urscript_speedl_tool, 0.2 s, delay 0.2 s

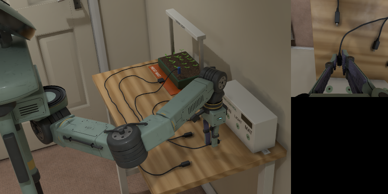R 146 931 1136, -1 100 1, -40 -1 92, 13. Camera 1811, -5 54 84, 100 9 0

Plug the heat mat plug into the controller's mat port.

speedl(in_tool([-0.118, -0.036, 0.004, -0.01, -0.01, 0.09]), a=5)
rq_move(255)
